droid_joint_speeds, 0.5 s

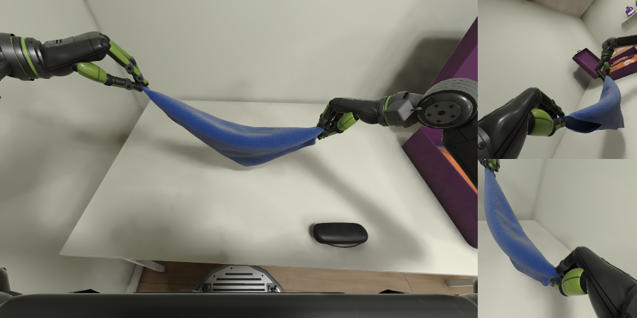R joints 36 63 -18 122 82 -67 20, 444 -215 253, 6 35 -94, 88 43 21, 0, tips 15 41 125, 21 52 126, 2 47 125, -13 47 122, -27 49 109. L joints 46 60 -11 110 110 -63 -22, 461 216 383, 31 -52 -80, -43 67 -61, 0, tips 17 -41 125, 22 -56 127, 5 -44 124, -12 -47 122, -28 -49 109. Torso joints 383. Base. Head 0 52. Camera 97 0 585, 62 0 -79, 0 -100 0

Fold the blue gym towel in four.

[0.13, 0.11, 0.07, 0.07, -0.01, -0.09, -0.04, 1.00, 0.000, 0.000, 0.000, 0.000, 0.000, 0.000, 0.000, 0.000, 0.000, 0.000, 0.000, 0.000, 0.000, 0.000, 0.000, -0.49, 0.19, 0.08, 0.24, -0.16, 0.29, 0.02, 1.00, 0.000, 0.000, 0.000, 0.000, 0.000, 0.000, 0.000, 0.000, 0.000, 0.000, 0.000, 0.000, 0.000, 0.000, 0.000, 0.001, 0.000, 0.000, 0.000, 0.00, 0.00]
